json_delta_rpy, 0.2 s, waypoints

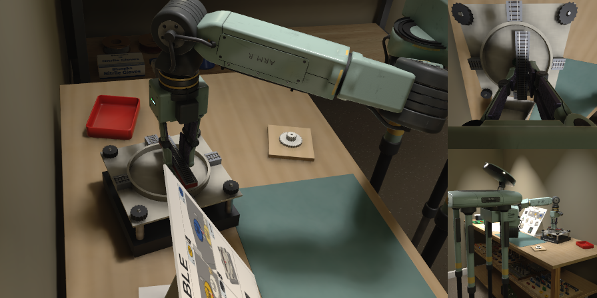R 748 114 129, 0 0 -100, -98 -18 0, 21. Base. Camera 883 787 703, -24 -74 -63, -97 25 7

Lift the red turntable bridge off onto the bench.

{"arm": {"position": {"x": -46.2, "y": 22.5, "z": 5.9}, "rotation": {"roll": -0.3, "pitch": 0.1, "yaw": -1.5}, "grip": 0.00}, "base": {"forward": -0.1, "left": 0.1, "turn_left": 0.0}}
